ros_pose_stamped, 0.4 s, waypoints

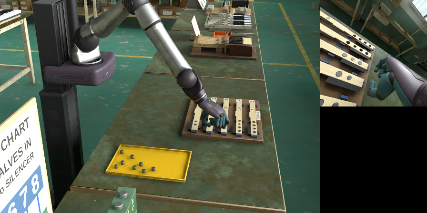R 651 -215 872, 0 0 -100, 99 -14 0, 16, tips 17 25 106, 17 69 108, 6 43 74, -10 40 66, -21 39 59. Base. Camera 697 -1620 1621, -17 89 -42, 98 18 0
pose: {position: {x: 0.6511, y: -0.2152, z: 0.8723}, orientation: {x: -0.754, y: -0.657, z: -0.001, w: 0.001}}
gripper: {position: 0.0158}
thumb: {thumb_x: 0.0167, thumb_y: 0.0252, thumb_z: 0.1059}
index: {index_x: 0.0170, index_y: 0.0688, index_z: 0.1077}
middle: {middle_x: 0.0058, middle_y: 0.0433, middle_z: 0.0738}
ring: {ring_x: -0.0096, ring_y: 0.0402, ring_z: 0.0656}
little: {little_x: -0.0214, little_y: 0.0391, little_z: 0.0593}
base: {forward: 0.0000, left: 0.0000, turn_left: 0.000}

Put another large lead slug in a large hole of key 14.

pose: {position: {x: 0.5543, y: -0.3444, z: 0.8718}, orientation: {x: -0.849, y: -0.529, z: -0.002, w: 0.000}}
thumb: {thumb_x: 0.0168, thumb_y: 0.0248, thumb_z: 0.1061}
index: {index_x: 0.0167, index_y: 0.0692, index_z: 0.1078}
middle: {middle_x: 0.0063, middle_y: 0.0437, middle_z: 0.0734}
ring: {ring_x: -0.0096, ring_y: 0.0403, ring_z: 0.0656}
little: {little_x: -0.0212, little_y: 0.0391, little_z: 0.0591}
